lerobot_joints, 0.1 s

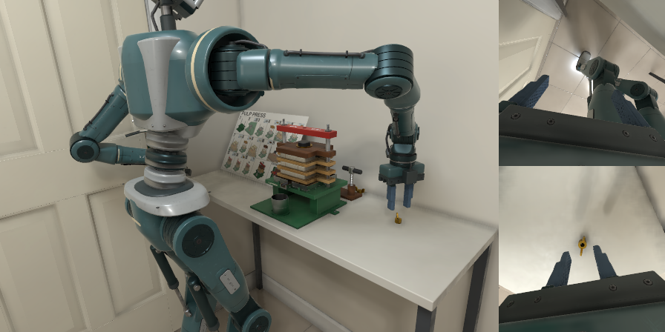R joints 87 55 -123 78 -84 56 -41, 476 -405 829, -1 -1 -100, 89 -46 0, 40. L joints -49 19 2 124 -159 76 -156, 119 270 716, -3 -11 -99, 29 -95 9, 110. Torso joints 453. Base. Camera -377 -803 1239, 59 75 -30, 77 -63 -7
{"right_j1.pos": 86.9, "right_j2.pos": 55.2, "right_j3.pos": -122.9, "right_j4.pos": 78.0, "right_j5.pos": -84.1, "right_j6.pos": 55.6, "right_j7.pos": -40.9, "right_grip.pos": 36, "left_j1.pos": -48.6, "left_j2.pos": 19.1, "left_j3.pos": 2.4, "left_j4.pos": 124.2, "left_j5.pos": -158.6, "left_j6.pos": 75.7, "left_j7.pos": -155.9, "left_grip.pos": 100, "t1.pos": 453.1, "forward.pos": 0.0, "left.pos": 0.0, "turn_left.pos": 0.0}

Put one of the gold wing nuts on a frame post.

{"right_j1.pos": 85.5, "right_j2.pos": 54.5, "right_j3.pos": -122.8, "right_j4.pos": 76.8, "right_j5.pos": -84.0, "right_j6.pos": 54.5, "right_j7.pos": -41.1, "right_grip.pos": 33, "left_j1.pos": -48.6, "left_j2.pos": 19.1, "left_j3.pos": 2.4, "left_j4.pos": 124.2, "left_j5.pos": -158.6, "left_j6.pos": 75.8, "left_j7.pos": -155.9, "left_grip.pos": 100, "t1.pos": 453.1, "forward.pos": -0.1, "left.pos": -0.1, "turn_left.pos": 0.0}
